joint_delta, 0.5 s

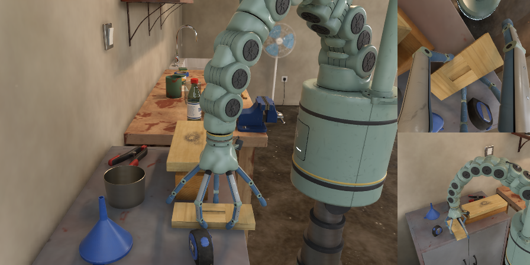R joints -34 20 -6 20 9 12 -53, 415 318 16, 0 0 -100, 0 100 0, 82, tips 0 -48 191, 122 -40 179, 27 38 191, -28 38 191, -122 -40 179. Torso joints 286. Camera 447 1001 502, 2 -93 -36, -100 -3 1

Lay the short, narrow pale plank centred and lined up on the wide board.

R501483499502508514532485t500533492i483506510m485479495r515479495l516505509
